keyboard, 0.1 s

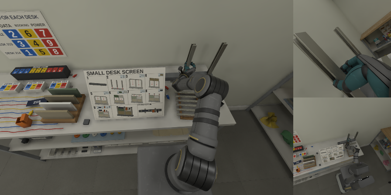R 286 549 696, -6 1 100, 100 0 6, 15, tips 13 25 104, 17 51 105, 3 53 105. Base. Camera 694, 0 81 59, 100 0 0

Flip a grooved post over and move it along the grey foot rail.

> r13 x15
